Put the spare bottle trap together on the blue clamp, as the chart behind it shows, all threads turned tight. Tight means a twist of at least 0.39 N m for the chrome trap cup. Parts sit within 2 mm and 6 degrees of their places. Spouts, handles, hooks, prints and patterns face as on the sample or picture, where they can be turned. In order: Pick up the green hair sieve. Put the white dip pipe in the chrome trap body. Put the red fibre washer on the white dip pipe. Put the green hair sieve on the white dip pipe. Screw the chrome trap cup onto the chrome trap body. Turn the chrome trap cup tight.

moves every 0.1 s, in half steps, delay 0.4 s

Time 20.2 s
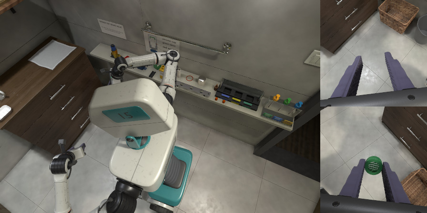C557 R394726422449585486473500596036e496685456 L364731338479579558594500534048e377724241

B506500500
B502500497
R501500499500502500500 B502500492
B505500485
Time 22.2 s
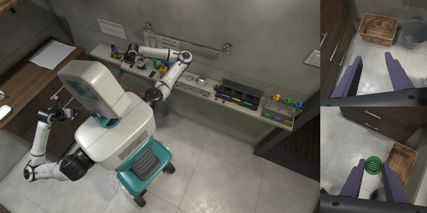C557 R419726466448585512522500598036e529685445 L353731406508579561599500486048e320724316

B528498417
B529498417
B529498417
B528497417
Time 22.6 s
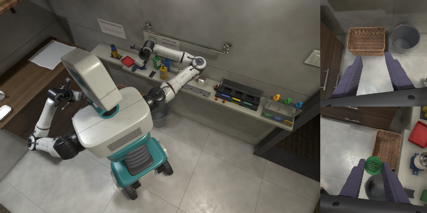C557 R448726479453585525548500588036e546685430 L369731440525579556591500459048e312724358

B528497419
B527498421
B526499423
B526498425
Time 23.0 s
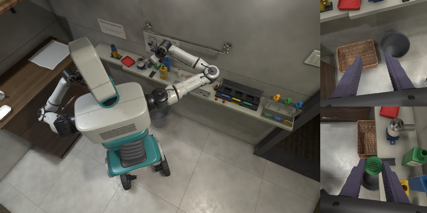C557 R478726484461585536569500573036e560685411 L390731465539579548578500437048e314724401

B525498428
B524498431
B522499435
B520499440
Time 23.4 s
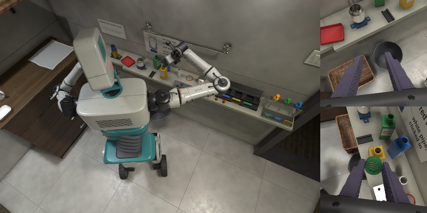C557 R502726481470585544582500557036e568685391 L413731482548579539563500422048e327724439

B519499444
B518499449
B516500454
R499500501 L497500500 B514500460
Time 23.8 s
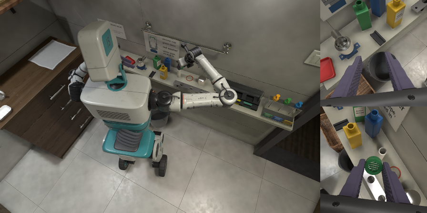C557 R525726474480585549592500538036e570685373 L438731493555579528545500411048e344724469

B512499466
B510499471
R500500500 B507500477
B505500484
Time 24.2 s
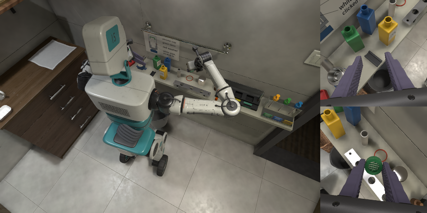C557 R540726466487585552597500524036e570685360 L457731498558579519531500405048e360724487

R499498501 L497498500 B503500490
hold
hold
hold
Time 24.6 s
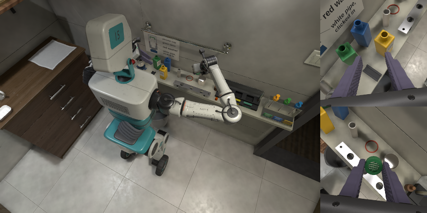C557 R548726461492585552599500516036e569685353 L468731499560579515523500403048e369724495

L518504499500498500500
L542508498499494501500
L567514497499490501500
L585520495500488503500
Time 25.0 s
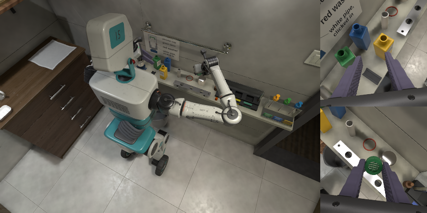C557 R549726460492585553599500514036e569685353 L469731499560579514522500402048e369724496

L596526493500486503500
L599530493500486500500
L596538493500486500500
L591542490499486501500
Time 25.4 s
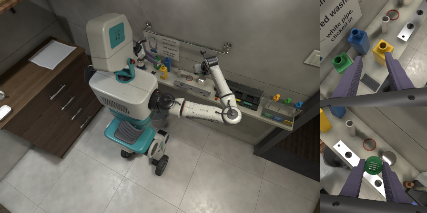C557 R549726460493585552599500514036e569685353 L480734499558579516527500404048e384725498

L579544490499488501500
L564542494500490500500
L545532498500492500500
L527522499
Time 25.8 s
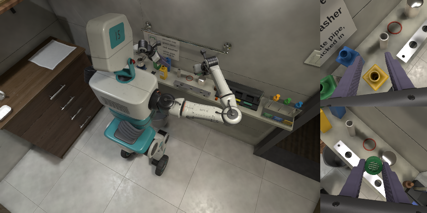C557 R549726460493585552599500514036e569685353 L502741497555581522537500407048e404726495

L511512500
L504504499
R501500499
hold
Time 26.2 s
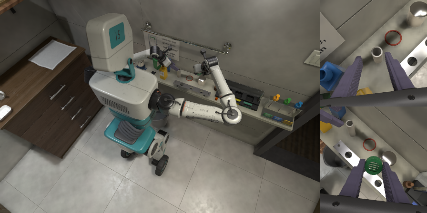C557 R549726460492585553599500514036e569685353 L514749496552582525544500410048e413727492

L500502500
L507512501501498501500
L516526502501496501500
L521534504500496500500
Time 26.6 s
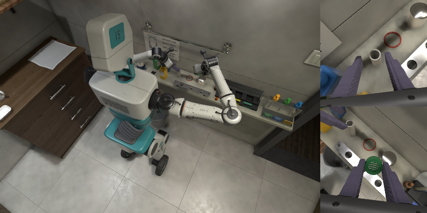C557 R549726460492585553599500514036e569685352 L515750496552581525544499410048e413727491

L521536507500496500500
R499500501 L513530507
L507522504
L503512503
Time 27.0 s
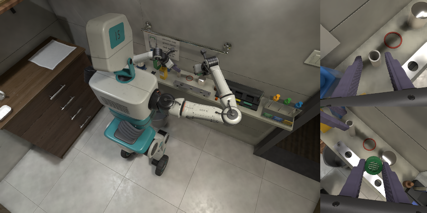C557 R549726460492585552599500514036e569685352 L518755496551582526546500411048e415728490

hold
hold
L500500500500500500468
hold
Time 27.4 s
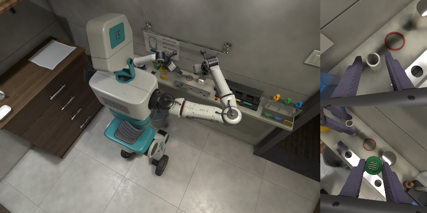C557 R549726460492585553599500514036e569685353 L520760497551582527547500412048e416729489

hold
hold
hold
hold
L499496499
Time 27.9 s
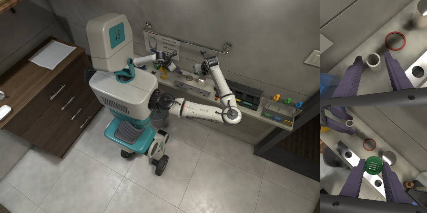C557 R549726460492585553599500514036e569685353 L520760497551582527547500412027e416729489

L497482500
L491462503e504490504
L479440507
L465424509
L450418515499500499500
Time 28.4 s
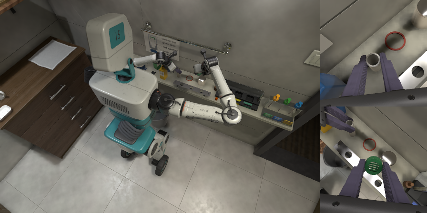C557 R549726460492585553599500514036e569685353 L520759497551582527547500412026e416729489

L443418516
L438424522
L433430526
L426438530500500500500e447468529
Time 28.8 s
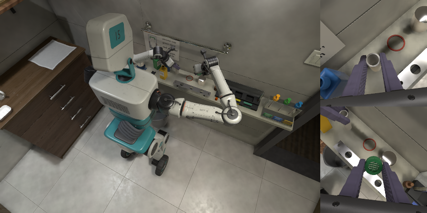C557 R549726460492585553599500514036e569685352 L514745499551581527547500411026e413724493

L420444533e435462530
L416452534e429466525
L413462534e416462520
L410474534e411472512
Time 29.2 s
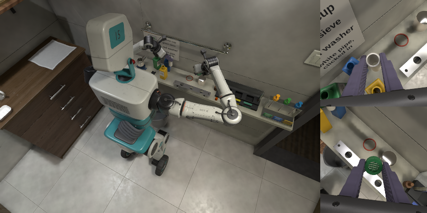C557 R549726460492585553599500514036e569685352 L498727505552581527546499411026e403717499

L408480537e414488500
L406492536500500503500e411498492
L409500536
L419510532
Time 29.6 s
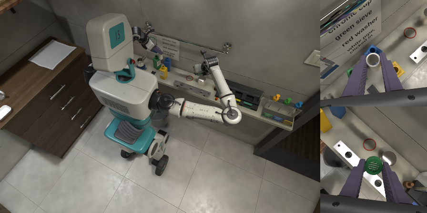C557 R549726460492585553599500514036e569685352 L478718512552581527546500411026e385710504

L433514526
L453514518
L472510511
L487506507500500503500
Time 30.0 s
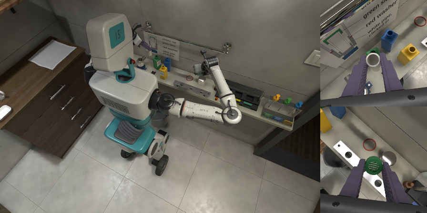C557 R549726460492585553599500514036e569685352 L461717519552581527546500411026e365710500

hold
hold
L500500500
L496502501
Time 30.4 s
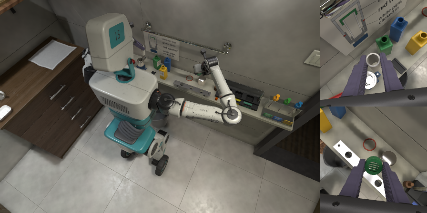C557 R549726460492585553599500514036e569685352 L451720523551581527546500411026e358711497

L484510507
L472524511
L462548515
L462568515
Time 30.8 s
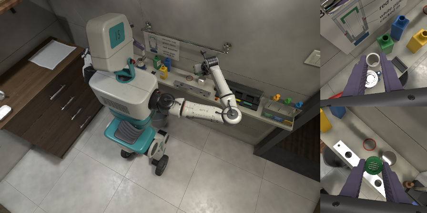C557 R549726460492585553599500514036e569685353 L451720523551582527546501411026e358711497

L474572511
L489568506
L497558503500500500500
L497548500
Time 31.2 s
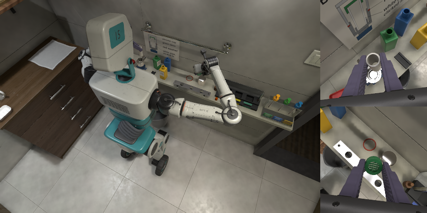C557 R549726460492585553599500514036e569685352 L445728526551582527546500411026e347714491

L497538500
L499532499
L500528500
L499528499
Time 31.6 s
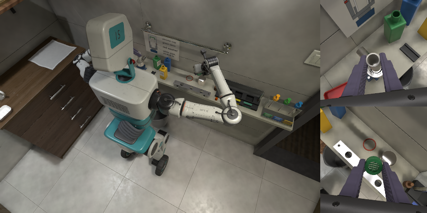C557 R549726460492585553599500514036e569685352 L442743527551582527546500411026e342717486

L499526499
L499528499
L500530500
hold
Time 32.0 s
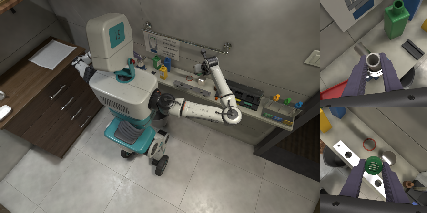C557 R549726460492585553599500514036e569685353 L442749527552581527546501411026e341718484

hold
L499538499
L499548499
L499556499
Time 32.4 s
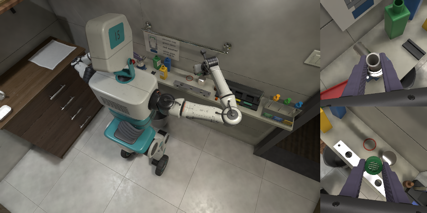C557 R549726459492585553599500514036e569685352 L442749527552581528546501411026e340718483

R501502504 L497562497496500504500
L497564497
hold
hold
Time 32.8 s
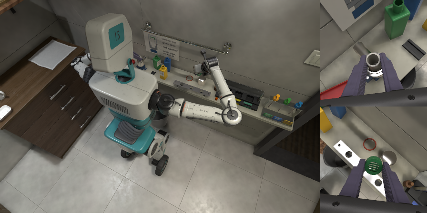C557 R549726459492585553599500514036e569685352 L442749527553580528546501411026e340718483

L497554497
L499544499
L499532499
R500500506 L499522499
L499510499
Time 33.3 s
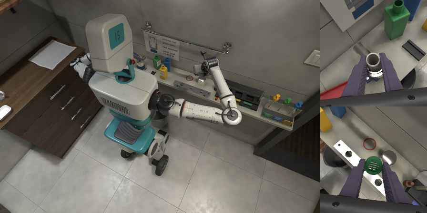C557 R549726459492585553599500514036e569685352 L442749527554579529546501411026e339718482

L499500499
L499498499
hold
hold
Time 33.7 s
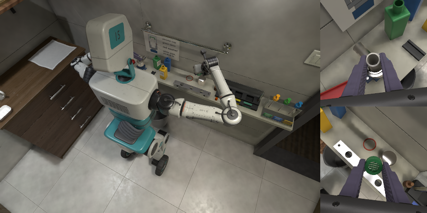C557 R549726460492585553599500514036e569685353 L442749527553580528546500411026e339718483

hold
L500500500500500500500
hold
hold
hold
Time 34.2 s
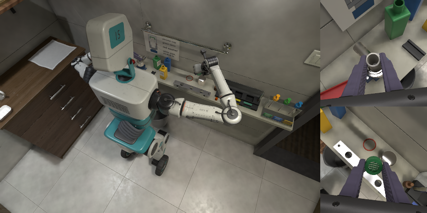C557 R549726460492585553599500514036e569685353 L442750527553580528546500411026e340718483

L500500500500500500540
L500500500500500500540
L500500500500500500540
L500500500500500500540
L500500500500500500540
L500500500500500500527
hold
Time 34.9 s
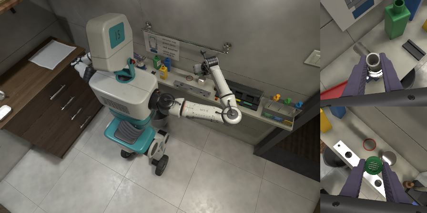C557 R549726460492585553599500514036e569685353 L442750527553580528546500411026e340718483

hold
hold
hold
hold
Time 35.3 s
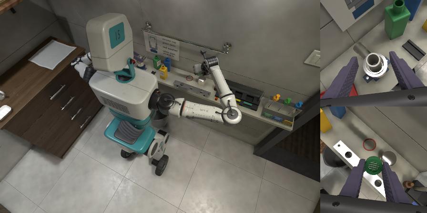C557 R549726460492585553599500514036e569685353 L442749527553580528546500411066e340718483

L496486496499500504500
L493468493497500506500
L510454487497498503500
L533446482494496500500
L558454471493492501500
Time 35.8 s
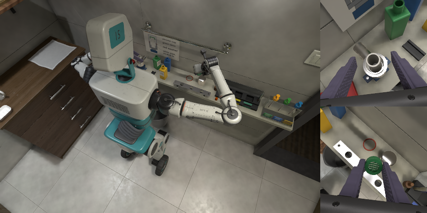C557 R549726460492585553599500514036e569685353 L442748527552581528546500411072e340718484

L580470459490490501500
R500500500 L590484449490490501500
L590492446492492500500
L591498445492494500500
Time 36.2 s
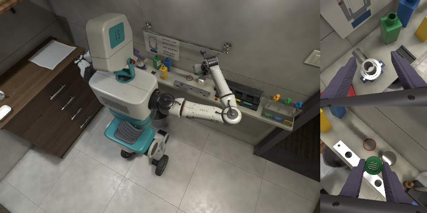C557 R549726460493585552599500514036e569685353 L449738523550583526549498413072e350718491

L593502446493496501500
L593508449496498501500
L592518454497502500500
L592526460497504500500
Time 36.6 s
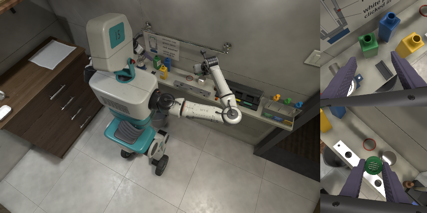C557 R549726460493585552599500514036e569685353 L469735511548585523555492417072e374720499

L595530466499506499500
L598534471501508499500
L598536477503510500500
L596538481504510499500
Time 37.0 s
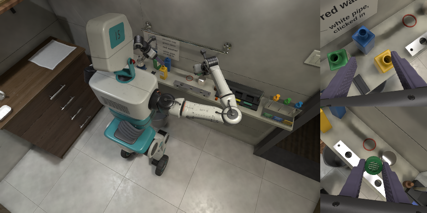C557 R549726460493585552599500514036e569685353 L489739501546586521555490417072e395720499

L595542486506510497500
L592550488507510496500
L589556488507512496500
L576556490507510496500e544518465
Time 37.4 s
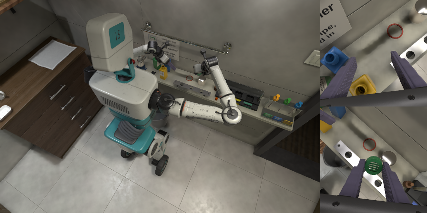C557 R549726460493585552599500514036e569685353 L511747495547586519550492413072e412720495

L564552491509508494500
L545542495507506496500
L528528498504504496500
L514516500
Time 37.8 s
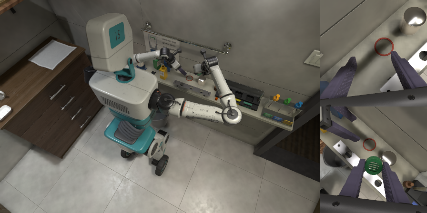C557 R549726460492585552599500514036e569685353 L532760492550584520542496409072e425722488

hold
hold
hold
hold
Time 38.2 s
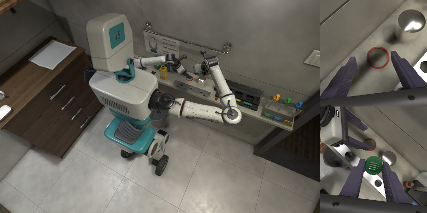C557 R549726460492585553599500514036e569685353 L537765491552583521540498408072e429724484

L510512499503502500500
L518524496503504500500
L520528497503504500500
L518528499
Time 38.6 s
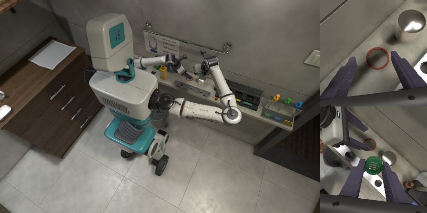C557 R549726460492585553599500514036e569685353 L538765491552582521540498408072e429724484

L513524502
L507518501
L503510500
hold
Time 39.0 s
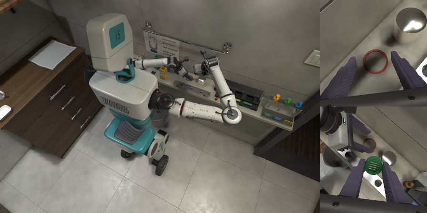C557 R549726460492585552599500514036e569685353 L542771491553582522538500407072e431725481

hold
L500502500500500500481
hold
hold
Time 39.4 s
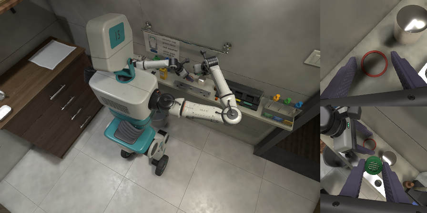C557 R549726460492585553599500514036e569685353 L542773491553582521538500407072e432725481

hold
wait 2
L497492503
L494476503500500500497
L480454503500498500500
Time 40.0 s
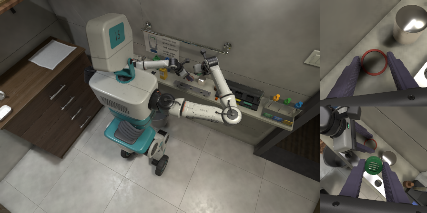C557 R549726460492585553599500514036e569685353 L542773490553582521538500407056e432725481

L456436507
L439428512500496503500
L430430518499496504500
L425432520499496504500
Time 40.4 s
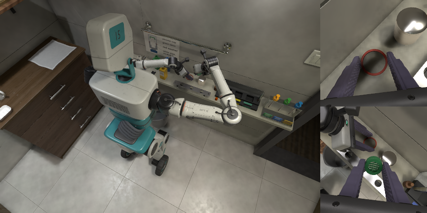C557 R549726460492585553599500514036e569685353 L540768491553582522538500408056e430724483

L422434523497496506500
L419438526497496506500
L418444530497494506500
L413452534497496506500e446488525
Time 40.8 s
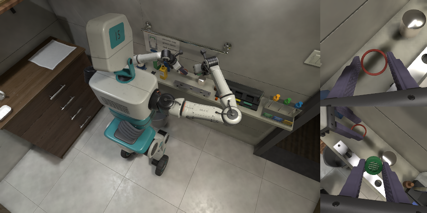C557 R549726460492585553599500514036e569685353 L525752495551583523541500409056e421720491

L410458537497496506500
L409468539
L408472540499498504500
L406476538497498506500
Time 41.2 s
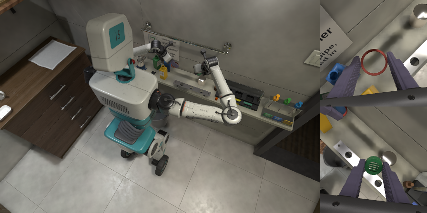C557 R549726460492585553599500514036e569685352 L507740501547585523544500410056e409716498

L406476538
L406476538497500503500
L405478540497500503500
L405482540499500504500
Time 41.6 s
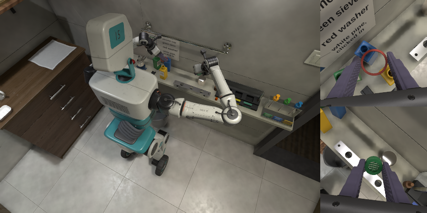C557 R549726460492585553599500514036e569685352 L484732511544587523546500411056e393714502

L405488540e424496488
L409500539
L415518536500498503500
L430540529
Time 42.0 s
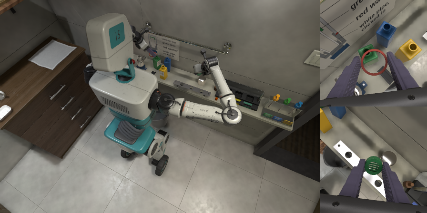C557 R549726460492585553599500514036e569685352 L465728518543588522545500411056e374712502

L453562521499500501500
L473570512
L490568504
L499556499
